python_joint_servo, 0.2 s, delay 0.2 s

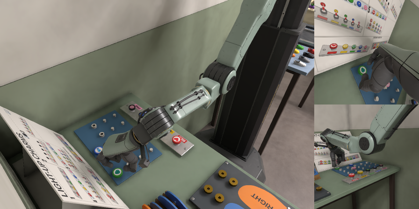R joints 1 35 65 -33 -82 61, 762 -111 852, 0 -1 -100, 46 -89 2, 20, tips 22 29 129, 23 83 130, 8 52 90, -13 48 80. Torso joints 649. Camera 1038 282 1535, -58 -48 -65, -65 76 1
arm.servo_j([0.011, 0.615, 1.142, -0.581, -1.438, 1.069])
arm.gripper.move(0.020)
arm.move_thumb(0.022, 0.029, 0.129)
arm.move_index(0.023, 0.083, 0.130)
arm.move_middle(0.008, 0.052, 0.090)
arm.move_ring(-0.013, 0.048, 0.080)
torso.move(0.649)

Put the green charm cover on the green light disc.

arm.servo_j([0.009, 0.615, 1.138, -0.582, -1.433, 1.073])
arm.move_index(0.022, 0.084, 0.130)
arm.move_middle(0.008, 0.053, 0.089)
arm.move_ring(-0.013, 0.048, 0.079)
